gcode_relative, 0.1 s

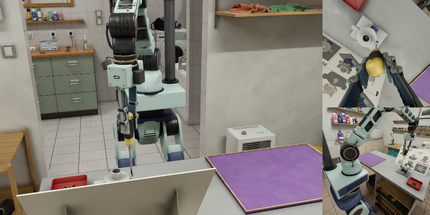R 590 -160 278, 0 0 -100, -78 62 0, 31. Base. Camera 1452 -251 636, -92 20 -34, 22 97 -2

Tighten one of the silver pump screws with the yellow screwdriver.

G91 G1 X-0.4 Y0.1 Z-0.2 A0.0 B0.0 C11.2 S0.0
